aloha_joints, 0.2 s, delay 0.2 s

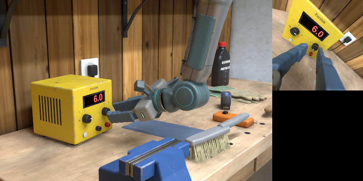R joints 10 62 107 30 -63 151, 705 -229 91, 76 -58 -30, -47 -80 37, 32. Torso joints 321. Camera 706 738 368, -6 -97 -22, -100 6 0
[0.173, 1.075, 1.862, 0.516, -1.091, 2.644, 0.35, 0.321]

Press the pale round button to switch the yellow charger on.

[0.121, 1.008, 1.819, 0.657, -0.799, 1.901, 0.35, 0.321]
